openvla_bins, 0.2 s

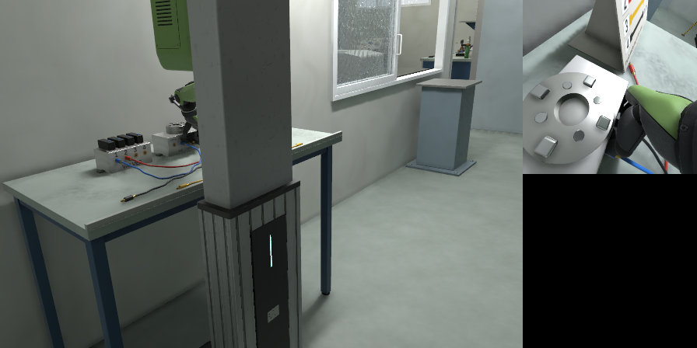R -306 -123 1810, -32 94 14, 66 12 75, 11, tips 14 30 104, 17 66 107, 7 45 67, -10 42 60. Base. Camera 1343, -4 -95 -32

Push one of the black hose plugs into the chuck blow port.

128 128 128 128 128 128 54 129 128 129 128 128 128 127 128 131 128 127 132 128 128 128
